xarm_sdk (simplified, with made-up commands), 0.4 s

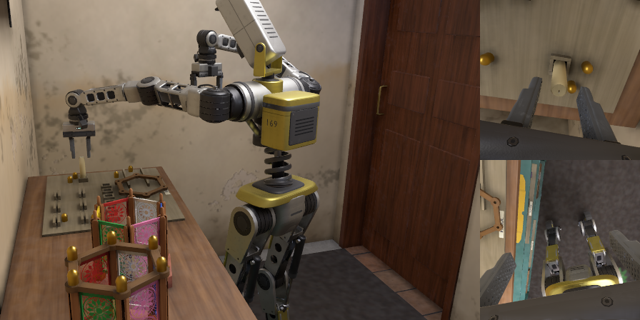R 341 9 331, 0 0 -100, 0 -100 0, 110. L 583 410 114, 0 0 -100, 46 89 0, 42. Base. Camera -1016 1147 633, 68 -67 -30, -69 -72 3
right.set_servo_cartesian([341.3, 9.0, 331.0, 180.0, 0.0, 0.0])
right.set_gripper_position(850)
left.set_servo_cartesian([583.0, 410.2, 113.7, -179.8, -0.1, 152.3])
left.set_gripper_position(327)
base.move(0.0, 0.0, 0.0)

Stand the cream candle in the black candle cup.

right.set_servo_cartesian([341.3, 8.9, 331.1, 180.0, 0.0, 0.0])
left.set_servo_cartesian([583.1, 410.1, 92.5, -179.8, 0.0, 152.3])
